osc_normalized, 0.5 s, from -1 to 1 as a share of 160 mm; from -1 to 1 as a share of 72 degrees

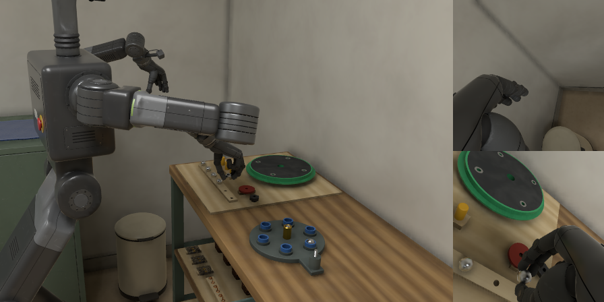R 425 -122 78, 5 -1 -100, 99 -16 5, 15, tips 14 31 124, 23 60 125, 7 61 124, -10 40 60, -21 40 54. L 400 429 224, 0 0 -100, -85 -53 0, 96, tips 15 12 123, 21 -106 124, 4 -106 125, -13 -107 122, -28 -104 102. Base. Camera -253 -1316 668, 46 82 -35, 88 -48 3

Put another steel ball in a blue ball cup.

[0.007, -0.695, 0.077, 0.006, 0.012, -0.152, 1.00, 0.000, 0.000, 0.000, 0.002, -0.002, 0.003, 0.000, 0.000, 0.000, -0.001, 0.007, 0.003, 0.000, 0.000, 0.000, -0.001, -0.003, 0.002, 0.000, 0.000, 0.000, -1.00, 0.000, 0.000, 0.000, 0.000, 0.000, 0.000, 0.000, 0.000, 0.000, 0.000, 0.000, 0.000, 0.000, 0.000, 0.000, 0.000, 0.000, 0.000]
